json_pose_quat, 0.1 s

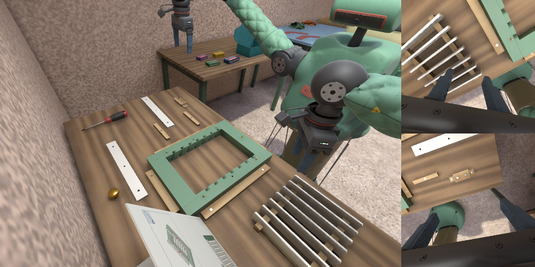R 580 -460 274, 0 0 -100, 0 -100 0, 110. L 594 203 170, 0 5 -100, -67 -74 -3, 52. Camera 990 321 532, -42 -62 -67, -84 54 3
{"right": {"position": [0.580, -0.460, 0.274], "rotation": [0.002, -1.000, 0.000, 0.000], "gripper": 0.110}, "left": {"position": [0.594, 0.203, 0.170], "rotation": [0.021, -0.932, 0.361, 0.011], "gripper": 0.052}}

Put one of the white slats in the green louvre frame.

{"right": {"position": [0.580, -0.459, 0.274], "rotation": [0.000, -1.000, 0.000, 0.001]}, "left": {"position": [0.564, 0.248, 0.148], "rotation": [0.027, -0.879, 0.476, 0.019], "gripper": 0.046}}
